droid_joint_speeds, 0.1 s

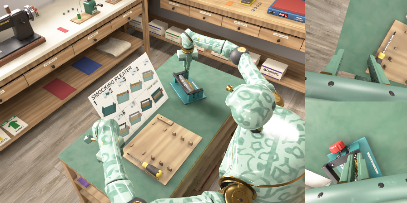R joints 112 56 -100 57 -122 113 -164, 577 -511 102, 0 0 -100, -79 -62 0, 8. L joints 124 45 -99 90 146 -119 85, 542 259 184, 0 0 -100, 0 -100 0, 52. Torso joints 248. Base. Camera 107 659 1097, 37 -60 -71, -87 -49 -4

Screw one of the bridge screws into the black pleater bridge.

[-0.07, -0.01, 0.02, -0.04, 0.03, -0.07, 0.01, 1.00, 0.00, -0.01, 0.00, -0.01, 0.00, 0.00, 0.00, 0.53, 0.000, 0.000, 0.000, 0.00]
